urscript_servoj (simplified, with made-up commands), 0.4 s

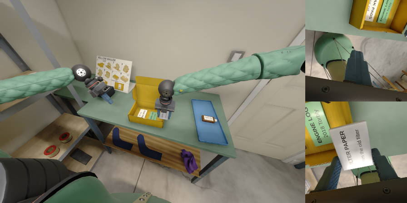R joints 105 18 -113 120 -86 67 -86, 561 85 955, 0 0 -100, 6 -100 0, 54. L joints 109 94 -110 130 114 -69 35, 508 413 1034, 3 -54 -84, 6 -84 54, 0. Torso joints 685. Base. Head 17 41. Camera 141 31 1451, 71 22 -67, 29 -96 0
right: servoj([1.8346, 0.3226, -1.9722, 2.0934, -1.5039, 1.1763, -1.4941])
right: rq_move(129)
left: servoj([1.8965, 1.6489, -1.9240, 2.2755, 1.9825, -1.2121, 0.6102])
left: rq_move(255)
set_torso([0.685])
set_base([0.000, 0.000, 0.0000])
set_head([0.2993, 0.7211])

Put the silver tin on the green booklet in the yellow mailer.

right: servoj([1.7760, 0.1705, -1.9525, 1.9051, -1.4884, 1.1731, -1.5181])
right: rq_move(140)
left: servoj([1.8989, 1.6470, -1.9210, 2.2786, 1.9828, -1.2139, 0.6170])
left: rq_move(254)
set_torso([0.683])
set_base([0.000, 0.000, 0.0001])
